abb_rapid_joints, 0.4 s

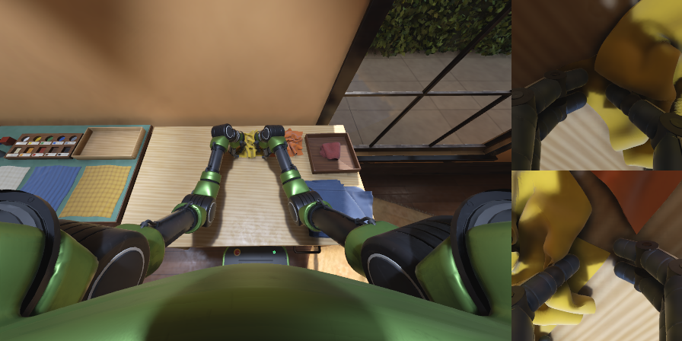R joints -16 23 73 18 -61 150, 636 -36 818, -2 -2 -100, -74 -67 3, 30, tips 0 -24 146, 12 23 147, -12 23 147. L joints -9 21 75 25 -65 138, 639 96 818, -1 2 -100, 69 -72 -2, 16, tips 0 17 146, 12 -16 147, -12 -16 147. Torso joints 638. Base. Head 0 62. Camera 98 0 1625, 47 0 -88, 0 -100 0
T_ROB_R: MoveAbsJ [-15.7,22.9,72.6,18.2,-61.2,149.9], vmax, fine, tool0;
T_ROB_R: g_MoveTo 29.8;
T_ROB_R: Set_thumb [0.0,-24.1,145.5];
T_ROB_R: Set_index [11.5,22.7,146.7];
T_ROB_R: Set_middle [-11.5,22.8,146.8];
T_ROB_L: MoveAbsJ [-8.6,21.1,75.1,24.8,-65.5,138.0], vmax, fine, tool0;
T_ROB_L: g_MoveTo 15.6;
T_ROB_L: Set_thumb [0.0,16.7,145.8];
T_ROB_L: Set_index [11.5,-16.1,147.0];
T_ROB_L: Set_middle [-11.5,-16.0,146.9];
Set_torso [638.0];
Set_base [0.0,0.0,0.0];
Set_head [-0.1,62.0];

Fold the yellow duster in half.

T_ROB_R: MoveAbsJ [-16.0,21.6,74.5,17.9,-61.7,150.4], vmax, fine, tool0;
T_ROB_R: g_MoveTo 30.6;
T_ROB_R: Set_thumb [0.0,-24.2,146.5];
T_ROB_R: Set_index [11.5,23.1,146.8];
T_ROB_R: Set_middle [-11.5,22.2,146.2];
T_ROB_L: MoveAbsJ [-7.9,19.9,76.6,24.6,-66.5,137.7], vmax, fine, tool0;
T_ROB_L: g_MoveTo 21.6;
T_ROB_L: Set_thumb [0.0,20.7,146.7];
T_ROB_L: Set_index [11.5,-16.4,146.2];
T_ROB_L: Set_middle [-11.5,-18.8,147.8];
Set_base [0.0,0.1,0.0];
